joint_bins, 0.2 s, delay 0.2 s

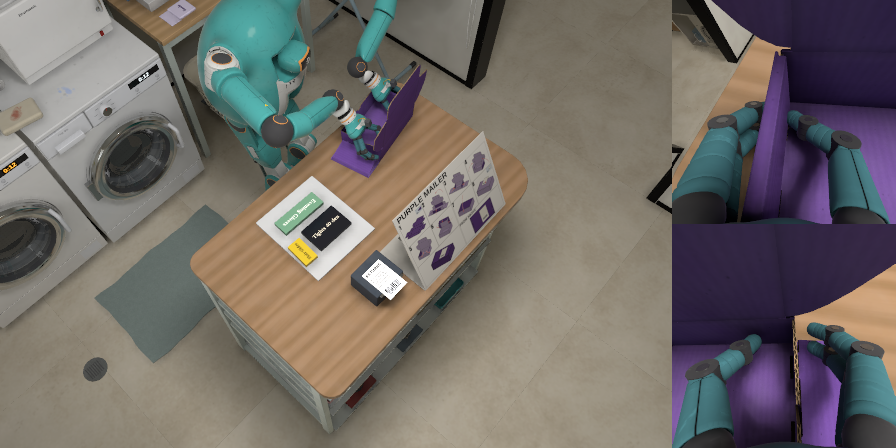R joints 95 50 -98 119 -145 73 21, 521 -107 933, 72 0 -69, -4 -100 -3, 51, tips 0 -34 146, 12 33 147, -12 34 147. L joints 90 46 -100 118 -154 81 17, 519 117 904, 77 9 -64, 1 -99 -13, 5, tips 0 11 143, 12 -12 146, -12 -11 145. Torso joints 483. Base. Camera 1010 -1207 2575, -26 41 -87, 88 47 -4

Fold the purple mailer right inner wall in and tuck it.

139 139 144 135 175 133 123 103 128 128 128 128 128 128 128 128 128 128 129 129 128 129 125 127 0 128 128 128 128 128 128 128 128 128 128 128 128 128
